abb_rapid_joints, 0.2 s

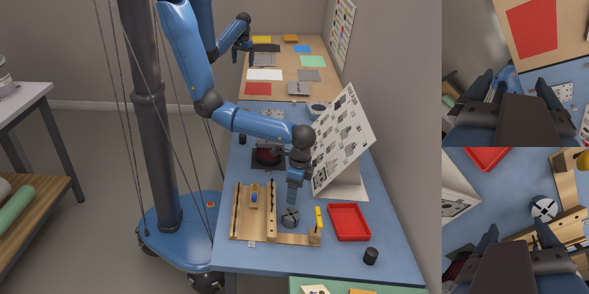R joints 20 11 78 0 -89 0, 476 -360 894, 0 0 -100, -33 -94 0, 78. L joints 62 -1 112 0 -111 0, 239 516 1002, 0 0 -100, 88 -47 0, 94. Torso joints 845. Base. Camera 344 -1159 1650, -11 80 -59, 99 12 -3
T_ROB_R: MoveAbsJ [20.0,10.7,78.4,0.0,-89.0,-0.4], vmax, fine, tool0;
T_ROB_R: g_MoveTo 78.4;
T_ROB_L: MoveAbsJ [62.1,-1.0,112.2,0.0,-111.2,-0.1], vmax, fine, tool0;
T_ROB_L: g_MoveTo 94.0;
Set_torso [845.0];
Set_base [0.0,0.0,0.0];

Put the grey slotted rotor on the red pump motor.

T_ROB_R: MoveAbsJ [20.5,10.8,78.1,0.0,-88.9,-0.4], vmax, fine, tool0;
